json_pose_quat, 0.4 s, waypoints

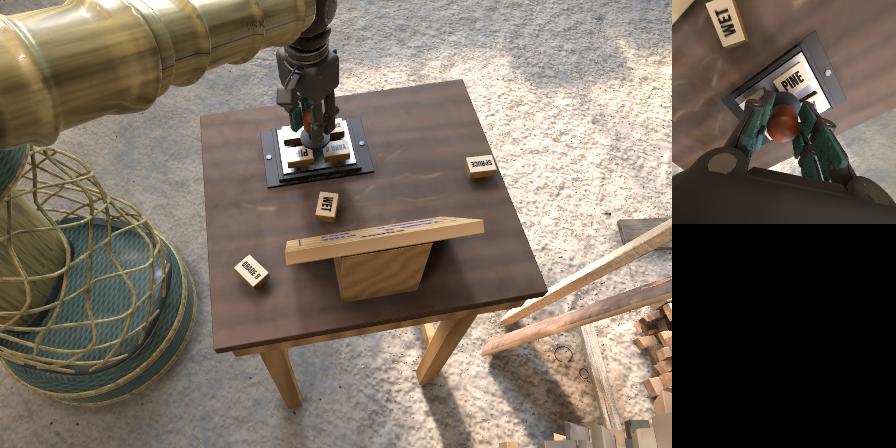R 694 134 85, 1 -1 -100, -87 50 -1, 34. Base. Camera 842 -423 753, -10 48 -87, 98 18 -1
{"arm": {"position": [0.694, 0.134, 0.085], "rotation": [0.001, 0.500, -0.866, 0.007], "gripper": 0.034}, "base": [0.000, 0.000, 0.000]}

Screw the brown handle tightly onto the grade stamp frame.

{"arm": {"position": [0.695, 0.137, 0.082], "rotation": [-0.001, 0.076, -0.997, 0.005], "gripper": 0.024}}
